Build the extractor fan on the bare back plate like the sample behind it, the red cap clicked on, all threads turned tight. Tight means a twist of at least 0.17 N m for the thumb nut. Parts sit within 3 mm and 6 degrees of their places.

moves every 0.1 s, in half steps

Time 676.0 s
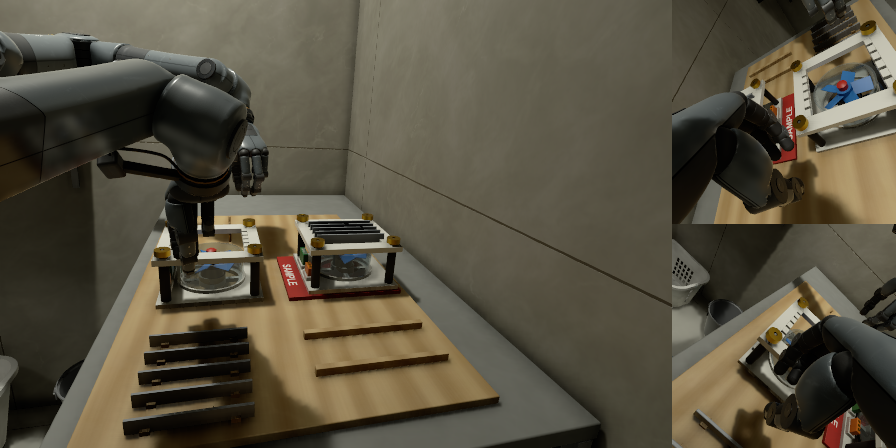C519 R455557372498600505459495591030t517523623i526570624m506570624r487541566e439516265 L454550454499600500434500575030t517476623i526430625m506430625r487460567e354488483

R535554462504522500500 L469494572500436500500
R519556477503516501500 L468496575500436500500
R508542489500508500500 L468498577500434500500
R503524496 L468498575500434500500
R500510500 L469502572500434500500
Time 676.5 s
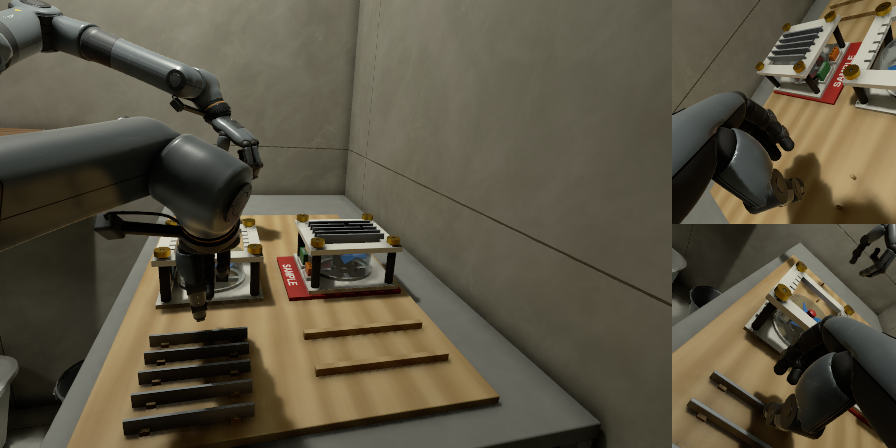C519 R460569366498600507470492595030t517523623i526570624m506570624r487541566e434519260 L446549474500600499403500523030t517477623i526430625m506430625r487460567e337475479

L472506568500440500500
L481514550500462500500
L488520529500482500500
L494512514
L498504505500498500500
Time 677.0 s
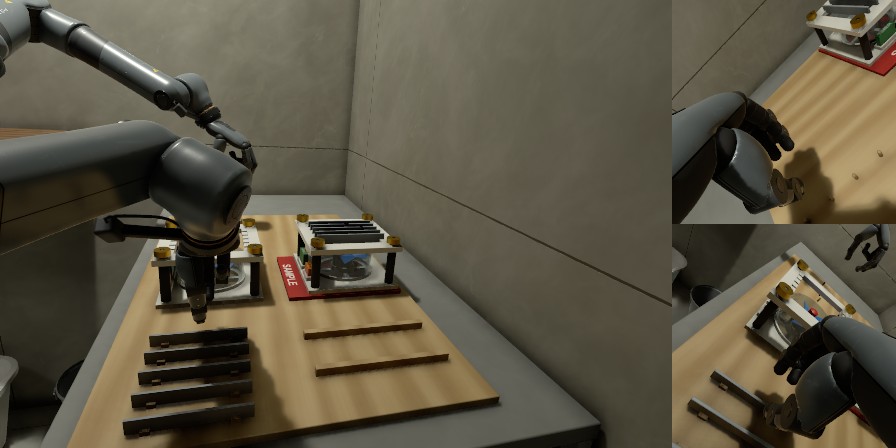C519 R460569366498600507470493595030t517523623i526570624m506570624r487541566e434520260 L441552486500600499400500491030t517477623i526430625m506430625r487460567e333471476

hold
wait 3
R498500501
hold
hold
R499506498e501494497
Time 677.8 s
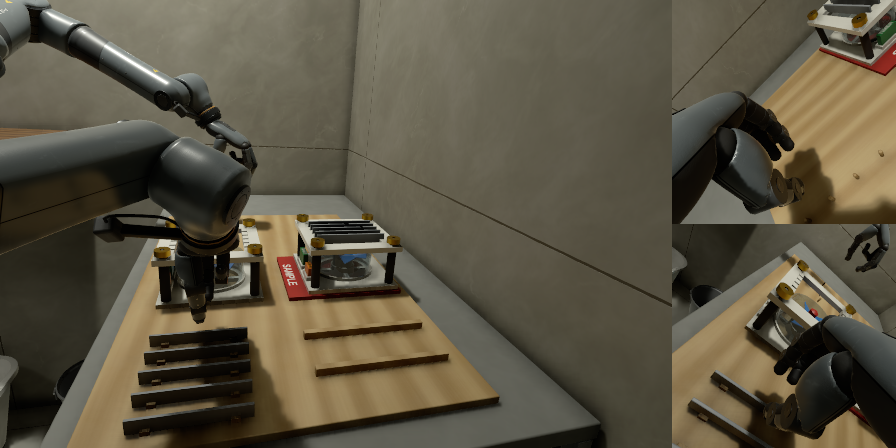C519 R460569366498600507470493595030t517523623i526570624m506570624r487541566e434520260 L441552486500600499400500491030t517477623i526430625m506430625r487460567e334471476

R499512498t500505500i500496500m500496500
R499514498502500499500t500509500
R497518499t500503500i500496500
R497524499t500503500i500496500m500496500
R499526498t500502500i500496500m500496500
